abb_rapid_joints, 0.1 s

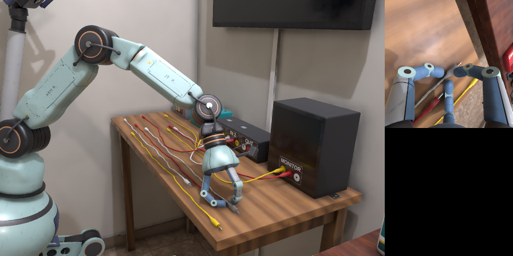R joints 39 26 87 -29 39 134, 439 -475 8, -1 -56 -83, -87 -41 28, 22, tips 0 -19 132, 16 9 133, -16 10 133. Torso joints 24. Base. Camera 45 -1046 436, 42 85 -31, 90 -44 1
MoveAbsJ [39.0,26.3,86.6,-29.4,38.9,134.5], vmax, fine, tool0;
g_MoveTo 21.7;
Set_thumb [0.0,-18.9,132.1];
Set_index [16.2,9.2,133.0];
Set_middle [-16.4,9.7,132.5];
Set_torso [24.2];
Set_base [0.0,0.0,0.0];

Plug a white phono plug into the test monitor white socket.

MoveAbsJ [39.0,26.3,86.5,-29.4,39.2,134.4], vmax, fine, tool0;
g_MoveTo 22.1;
Set_thumb [0.0,-20.0,132.5];
Set_index [16.1,9.1,133.0];
Set_middle [-16.6,9.7,132.7];
